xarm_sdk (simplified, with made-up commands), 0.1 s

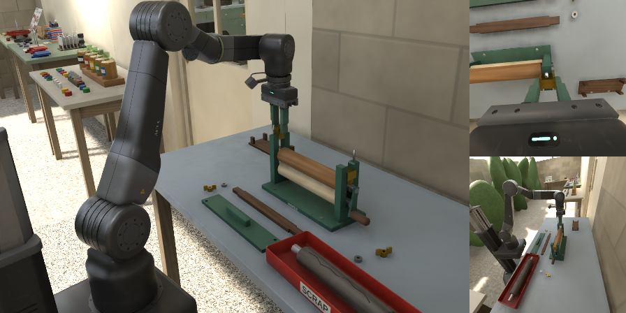R 614 42 183, 0 0 -100, 16 99 0, 29. Base. Camera -257 -797 619, 59 71 -40, 75 -66 -6
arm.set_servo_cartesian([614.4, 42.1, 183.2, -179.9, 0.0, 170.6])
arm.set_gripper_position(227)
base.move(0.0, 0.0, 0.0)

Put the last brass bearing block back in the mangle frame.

arm.set_servo_cartesian([614.4, 42.2, 170.3, -180.0, 0.1, 170.6])
arm.set_gripper_position(0)
